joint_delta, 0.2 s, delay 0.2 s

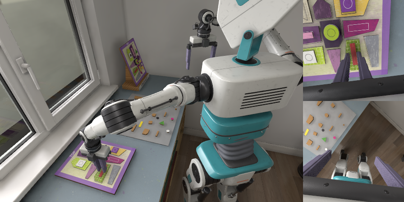R joints 117 6 -85 87 -63 98 -95, 370 40 1151, 0 0 -100, 0 -100 0, 128. L joints 69 123 -115 95 -79 47 -62, 71 654 800, 0 0 -100, -45 -89 0, 20. Torso joints 389. Base. Camera -491 485 1590, 80 -14 -59, -21 -98 -4

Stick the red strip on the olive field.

L501497496498500497500480 B500500500
